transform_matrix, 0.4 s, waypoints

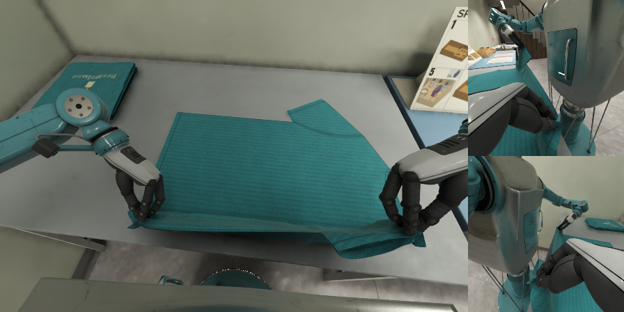R 253 -249 200, -60 4 -80, 13 99 -5, 0, tips 14 35 125, 22 48 125, 4 49 125. L 277 198 99, -64 4 -77, 6 100 0, 0, tips 12 -38 125, 22 -50 126, 4 -53 127. Base. Head 3 56. Camera 162 4 493, 56 3 -83, 5 -100 0
right matrix: -0.789 0.129 -0.601 0.253 0.135 0.990 0.035 -0.249 0.600 -0.054 -0.799 0.200; gripper: 0.000; thumb: 0.014 0.035 0.125; index: 0.022 0.048 0.125; middle: 0.004 0.049 0.125
left matrix: -0.769 0.064 -0.636 0.277 0.048 0.998 0.043 0.198 0.637 0.003 -0.771 0.099; gripper: 0.000; thumb: 0.012 -0.038 0.125; index: 0.022 -0.050 0.126; middle: 0.004 -0.053 0.127
base: 0.000 0.000 0.000
head: 0.055 0.978

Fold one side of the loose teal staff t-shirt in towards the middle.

right matrix: -0.755 0.127 -0.643 0.217 0.133 0.990 0.039 -0.249 0.642 -0.056 -0.765 0.204; thumb: 0.019 0.074 0.106; index: 0.017 0.023 0.111; middle: 0.005 0.037 0.119
left matrix: -0.781 0.066 -0.620 0.261 0.049 0.998 0.045 0.199 0.622 0.005 -0.783 0.101; thumb: 0.020 -0.079 0.105; index: 0.018 -0.027 0.113; middle: 0.005 -0.039 0.118
head: 0.057 0.977
